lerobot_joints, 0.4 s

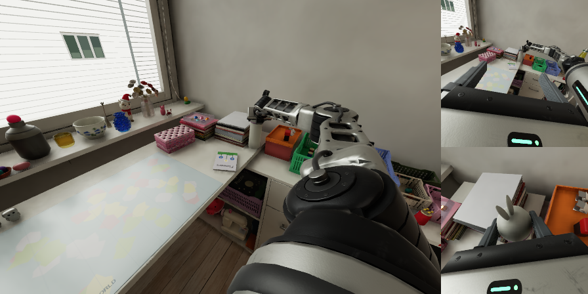R joints 49 86 -55 55 -126 39 48, 403 -832 162, 41 -70 -58, -86 -50 0, 62. L joints 34 23 7 143 -85 79 -2, 309 74 379, 24 -97 -7, -97 -24 -3, 110. Torso joints 326. Camera 92 -74 473, 50 -70 -51, -82 -58 0
{"right_j1.pos": 49.5, "right_j2.pos": 86.2, "right_j3.pos": -55.4, "right_j4.pos": 55.3, "right_j5.pos": -126.1, "right_j6.pos": 39.0, "right_j7.pos": 47.9, "right_grip.pos": 56, "left_j1.pos": 34.2, "left_j2.pos": 22.8, "left_j3.pos": 6.7, "left_j4.pos": 142.8, "left_j5.pos": -85.3, "left_j6.pos": 79.3, "left_j7.pos": -2.3, "left_grip.pos": 100, "t1.pos": 326.4}

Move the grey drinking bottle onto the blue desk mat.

{"right_j1.pos": 51.7, "right_j2.pos": 87.0, "right_j3.pos": -53.4, "right_j4.pos": 56.0, "right_j5.pos": -125.7, "right_j6.pos": 42.1, "right_j7.pos": 44.8, "right_grip.pos": 47, "left_j1.pos": 34.2, "left_j2.pos": 22.8, "left_j3.pos": 6.7, "left_j4.pos": 142.8, "left_j5.pos": -85.2, "left_j6.pos": 79.3, "left_j7.pos": -2.3, "left_grip.pos": 100, "t1.pos": 326.4}
